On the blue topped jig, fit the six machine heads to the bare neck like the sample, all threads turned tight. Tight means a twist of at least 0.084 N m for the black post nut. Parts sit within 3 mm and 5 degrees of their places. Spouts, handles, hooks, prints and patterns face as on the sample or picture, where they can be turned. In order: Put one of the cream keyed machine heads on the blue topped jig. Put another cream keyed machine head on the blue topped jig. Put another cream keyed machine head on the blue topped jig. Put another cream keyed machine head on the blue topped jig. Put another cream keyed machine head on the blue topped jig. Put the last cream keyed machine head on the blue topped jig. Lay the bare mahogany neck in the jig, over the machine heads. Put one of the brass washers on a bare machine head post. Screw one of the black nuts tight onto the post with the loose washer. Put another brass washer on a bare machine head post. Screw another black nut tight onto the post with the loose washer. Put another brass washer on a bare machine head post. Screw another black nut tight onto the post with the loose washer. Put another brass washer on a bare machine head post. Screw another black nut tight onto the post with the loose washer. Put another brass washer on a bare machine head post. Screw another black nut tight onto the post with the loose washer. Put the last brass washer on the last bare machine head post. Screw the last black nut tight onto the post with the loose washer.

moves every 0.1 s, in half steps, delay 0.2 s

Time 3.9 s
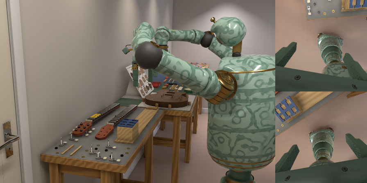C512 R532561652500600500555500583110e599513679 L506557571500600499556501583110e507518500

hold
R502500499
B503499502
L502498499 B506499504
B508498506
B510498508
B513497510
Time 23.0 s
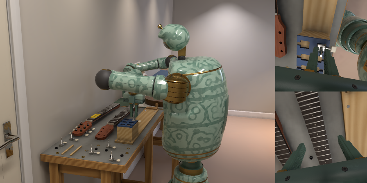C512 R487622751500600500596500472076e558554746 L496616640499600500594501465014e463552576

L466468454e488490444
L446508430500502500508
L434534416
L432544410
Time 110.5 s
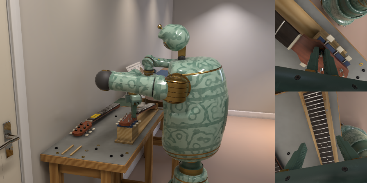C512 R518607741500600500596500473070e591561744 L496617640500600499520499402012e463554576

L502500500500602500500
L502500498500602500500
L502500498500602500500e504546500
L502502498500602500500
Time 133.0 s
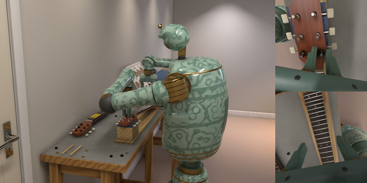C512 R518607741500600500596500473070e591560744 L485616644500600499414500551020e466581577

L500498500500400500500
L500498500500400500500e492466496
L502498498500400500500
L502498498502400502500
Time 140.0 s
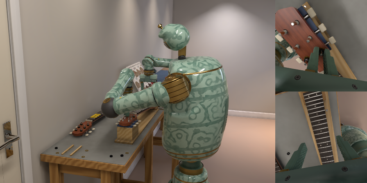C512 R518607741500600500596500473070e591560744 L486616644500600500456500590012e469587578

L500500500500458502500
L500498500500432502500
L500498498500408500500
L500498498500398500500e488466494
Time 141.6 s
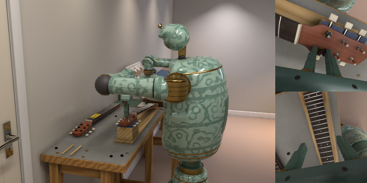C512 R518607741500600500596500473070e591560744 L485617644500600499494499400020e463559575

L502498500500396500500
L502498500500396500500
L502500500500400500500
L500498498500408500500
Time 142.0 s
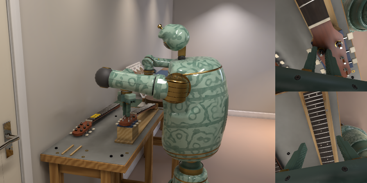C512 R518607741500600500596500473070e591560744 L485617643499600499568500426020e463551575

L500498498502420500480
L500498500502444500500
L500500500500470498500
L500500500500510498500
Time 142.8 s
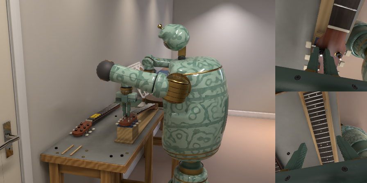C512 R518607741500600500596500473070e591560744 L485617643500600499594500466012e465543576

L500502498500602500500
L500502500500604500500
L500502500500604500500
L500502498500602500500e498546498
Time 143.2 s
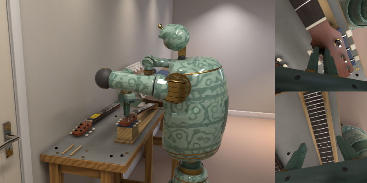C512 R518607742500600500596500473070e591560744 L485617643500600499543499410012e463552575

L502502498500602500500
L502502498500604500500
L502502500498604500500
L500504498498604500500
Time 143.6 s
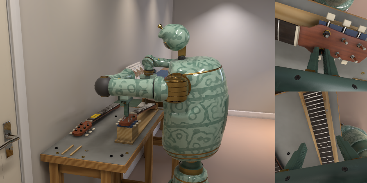C512 R518607742500600500596500473070e591560744 L485617644500600500467500406012e462561574

L502504498500602500500e506548502
L502504498500602500500
L502504498498604500500
L502504498498604500500
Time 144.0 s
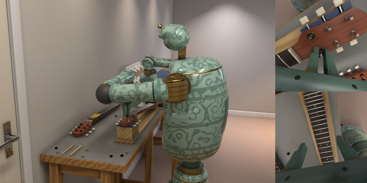C512 R518607742500600500596500473070e591560744 L486617644500600500410500457012e463569575

L502504498498604498500e512542504
L500504498500602498500
L502504498500602498500
L502504498498604500500e516542510
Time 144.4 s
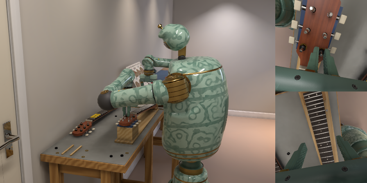C512 R518607742500600500596500473070e591560744 L486617644500600499406500534012e465577576

L502504498498596500500
L502504498500560498500
hold
hold
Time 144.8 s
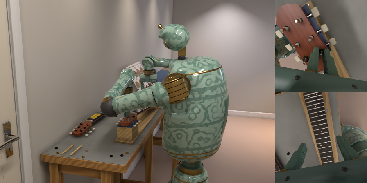C512 R518607742500600500596500473070e591560744 L486616644500600500452500588012e468585577

L502504500498500500500
hold
L500500500500500500500
hold
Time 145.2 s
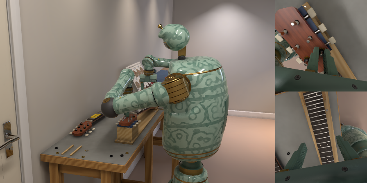C512 R518607741500600500596500473070e591560744 L486616644500600499456500590012e468586578

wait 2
L500502498500494500510
L502502498500488500508
L502502500500476500500
L500500500500458500500
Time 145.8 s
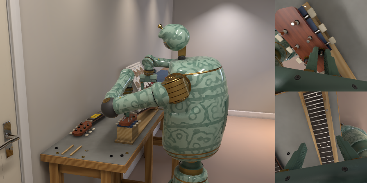C512 R518607741500600500596500473070e591560744 L485617644500600499455500589022e468586577

L500500498500434500500
L500498498500416500500
L500498500500408502500e490470496
L500498500500406502500
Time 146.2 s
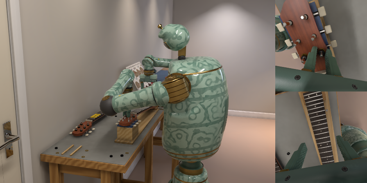C512 R518607741500600500596500473070e591560744 L486617644500600499428501570020e467583577

L502498500502406500500
L500498500502406500500
L500498498500406500500
L500498498500406500500
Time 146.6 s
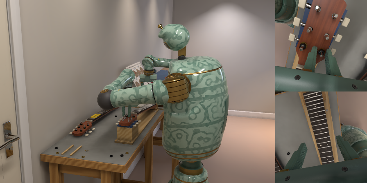C512 R518607742500600500596500473070e591560744 L486617644500600499400500506020e465575575

L502498500500406500500e494470496
L500500500500406500500
L500500500500406500500
L500498500500406502500
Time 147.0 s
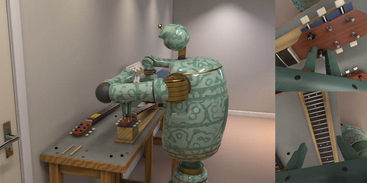C512 R518607741500600500596500473070e591560744 L486617643500600499421499438020e463567575

L502498500500406502500
L502498500502408500500
L500498498502414500500
L500498498500424500480
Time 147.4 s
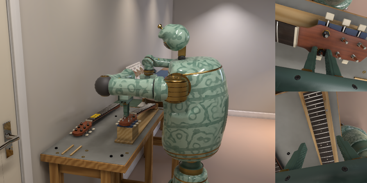C512 R518607741500600500596500473070e591560744 L485617644500600499482499402020e462559575

L500498500500444500500e502486502
L502498500500470500500
L500500498500510500500
L500500498500548500500
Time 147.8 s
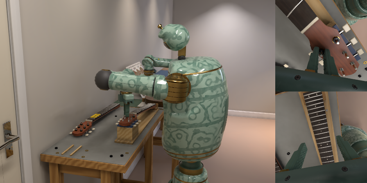C512 R518607741500600500596500473070e591560744 L485617643500600499538499407012e463553575

L500500500500578500500
L502500500500596500500
L502502498500600500500
L502502498500602500500
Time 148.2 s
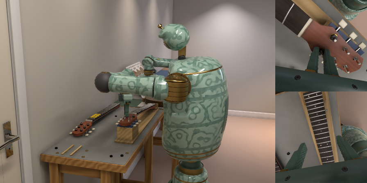C512 R518607741500600500596500473070e591560744 L485617643500600499508499400012e462557575

L500502498498602500500e502542500
L500502498498602500500
L502502498498602498500
L502502498498602500500
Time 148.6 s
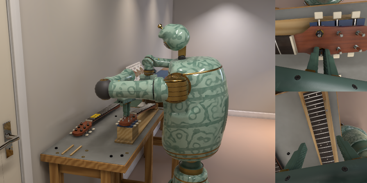C512 R518607742500600500596500473070e591560744 L485617644500600500436499423012e463565575

L502502498500602500500e510544504
L502502498500602498500
L502502498498602498500
L502504498498602500500
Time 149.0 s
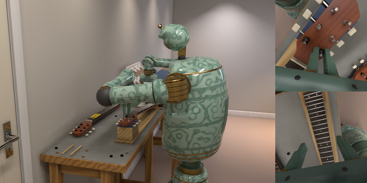C512 R518607742500600500596500473070e591560744 L486617644500600500400500490012e464574575

L500504498498598500500e514542506
L500504498498594500500
L500504498500582500500
L500504498500566498500
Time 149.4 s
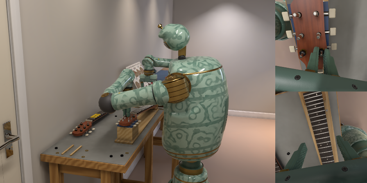C512 R518607742500600500596500473070e591560744 L486617644500600499422500562012e467582576

L500504498500538498500
L500504498500512500500
hold
hold
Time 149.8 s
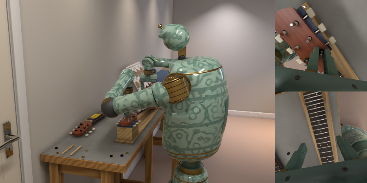C512 R518607741500600500596500473070e591560744 L486617644500600500460500591012e468586577

L500500500
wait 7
L500500500500500500510
L500500500500500500508
hold
hold
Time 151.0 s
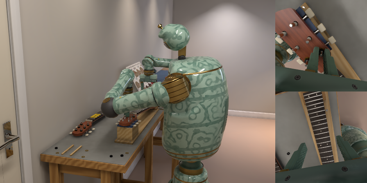C512 R518607741500600500596500473070e591560744 L486617644500600500460500592020e469586577

L502496498
L502490498
L500482498
L500462498500498500500
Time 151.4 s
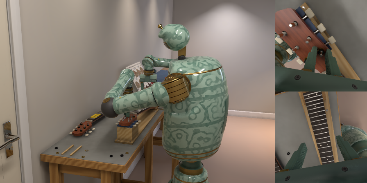C512 R518607741500600500596500473070e591560744 L486617644500600500460500592020e468586577

L502446488500490500500
L502450456500468500500
L504466420500442500505
L504486394500422500500
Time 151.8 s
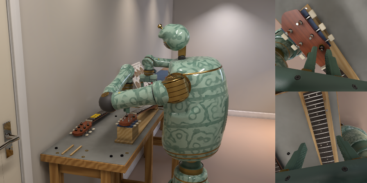C512 R518607742500600500596500473070e591560744 L486609643500600499457500590020e466578577

L506506382500412500500e482474382
L506528382500412498500
L506548388500416498500
L506568396498422498500
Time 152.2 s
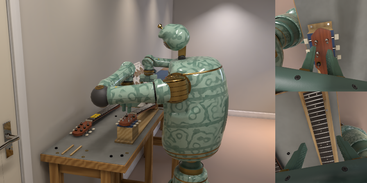C512 R518607741500600500596500473070e591560744 L486606622499600500417499555025e460568556

L504580404498428500500
L504584410498434500500
L504580416500440500500
L504574432500452500500
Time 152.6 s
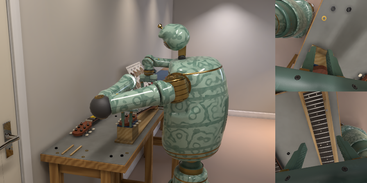C512 R518607741500600500596500473070e591560744 L487619599500600500400500498025e464574530

L504564452498468500500
L502544478498484500500
L500524494e514522492
L500510500
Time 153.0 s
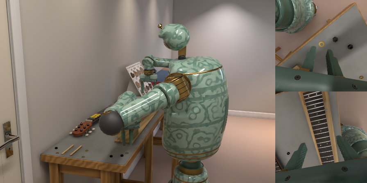C512 R518607741500600500596500473070e591560744 L488636584500600500407500462025e475583513

hold
hold
L500506502
L500512506
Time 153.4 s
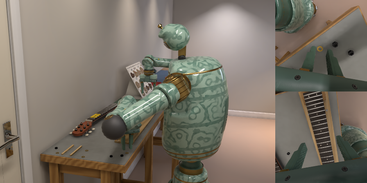C512 R518607741500600500596500473070e591560744 L488639584500600500408500460025e477586512

L500520506
L500526506
L502522504
L500512500
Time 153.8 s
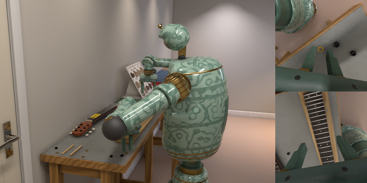C512 R518607741500600500596500473070e591560744 L487642585500600500408500460025e477588513

hold
L500502500
hold
L500502498500500502475
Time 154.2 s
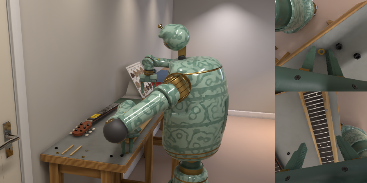C512 R518607741500600500596500473070e591560744 L488645585500600500408500460025e478590513

hold
hold
hold
L500502500
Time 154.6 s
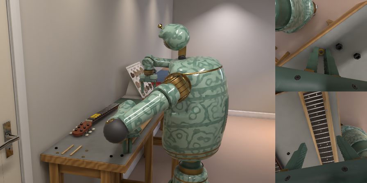C512 R518607741500600500596500473070e591560744 L488645585500600500408500460014e478590513

hold
hold
L500490500
L500476502500496500500
L502450518500482500500
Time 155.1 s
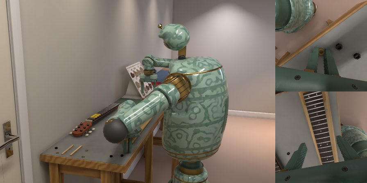C512 R518607741500600500596500473070e591560744 L488645585500600500408500460014e478590513

L504426538500464500500
L506410556500446498500
L508402570502434498500
L508400578502424500500
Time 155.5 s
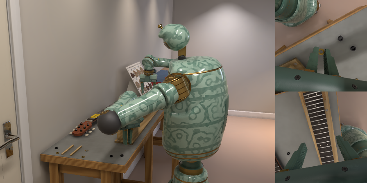C512 R518607741500600500596500473070e591560744 L488632591499600500418499443014e472584518

L510406584500418498500
L510428592500408498500
L510452598502402500500
L510474596502404500500
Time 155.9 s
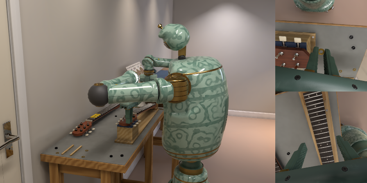C512 R518607741500600500596500473070e591560744 L490612608500600499464499407014e460562539

L508490586502414500500
L506498562502438500500e508482558
L504500538502462500500
L502502516502480500500
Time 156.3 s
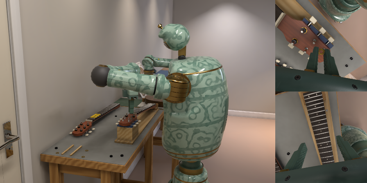C512 R518607742500600500596500473070e591560744 L492607628500600498530498405014e461546561

L500500504502494500500
hold
hold
hold
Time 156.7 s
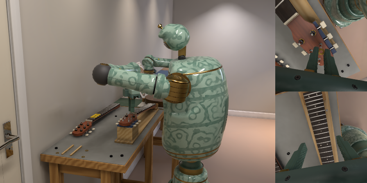C512 R518607741500600500596500473070e591560744 L492607631500600499542499409014e462545566

hold
L500502498
hold
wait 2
L500504500
